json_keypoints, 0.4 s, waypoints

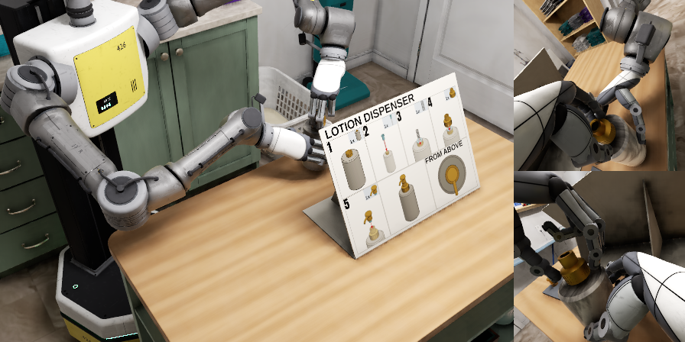R 651 178 70, 14 84 -53, 99 -16 0, 68, tips 12 9 134, 25 93 135, 6 94 136, -11 91 131. L 654 185 147, -1 2 -100, -31 95 2, 43, tips 14 -22 134, 26 -80 135, 7 -80 135, -11 -44 71. Base. Camera 1150 -859 906, -43 65 -63, 84 54 -2
{"right": {"points": [634.3, 77.6, 133.2, 607.5, 185.1, 69.6, 694.4, 170.7, 69.7], "thumb": [11.8, 9.3, 133.7], "index": [25.0, 93.1, 135.3], "middle": [6.4, 94.2, 135.6], "ring": [-11.0, 90.7, 131.4]}, "left": {"points": [654.6, 182.6, 266.7, 644.3, 214.3, 147.3, 663.4, 154.7, 146.2], "thumb": [13.8, -21.6, 133.8], "index": [25.7, -80.3, 135.0], "middle": [7.0, -80.4, 135.2], "ring": [-10.7, -43.7, 71.2]}, "base": [0.0, 0.0, 0.000]}

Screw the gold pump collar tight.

{"right": {"points": [634.1, 77.0, 133.3, 614.7, 183.5, 69.8, 686.8, 171.5, 69.8], "thumb": [11.9, 44.3, 126.7], "index": [23.3, 73.4, 133.5], "middle": [6.7, 83.5, 134.4], "ring": [-11.0, 85.9, 130.9]}, "left": {"points": [653.3, 183.5, 267.6, 626.1, 200.3, 147.7, 679.0, 166.8, 147.4], "thumb": [14.2, -21.6, 133.8], "index": [25.8, -81.0, 134.9], "ring": [-11.2, -43.3, 70.6]}}
